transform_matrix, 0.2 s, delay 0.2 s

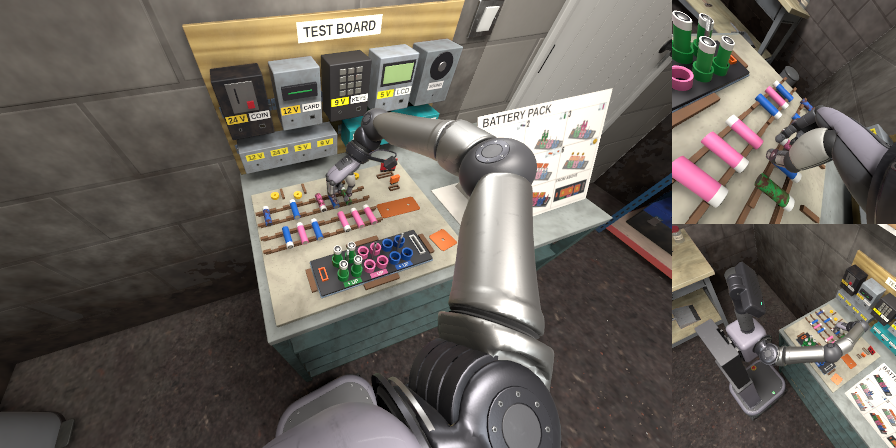R 523 -238 913, -14 1 -99, 9 100 0, 5, tips 13 26 104, 13 52 106, 5 36 62, -8 34 55. Base. Head -25 52. Camera 119 -34 1385, 56 -26 -79, -42 -91 0
matrix: -0.987 0.086 -0.139 0.523 0.085 0.996 0.011 -0.238 0.139 -0.001 -0.990 0.913; gripper: 0.005; thumb: 0.013 0.026 0.104; index: 0.013 0.052 0.106; middle: 0.005 0.036 0.062; ring: -0.008 0.034 0.055
base: 0.000 0.000 0.000
head: -0.438 0.908

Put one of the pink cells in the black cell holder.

matrix: -0.986 0.095 -0.139 0.521 0.094 0.995 0.013 -0.239 0.140 -0.001 -0.990 0.898; gripper: 0.006; thumb: 0.013 0.026 0.105; ring: -0.008 0.033 0.056
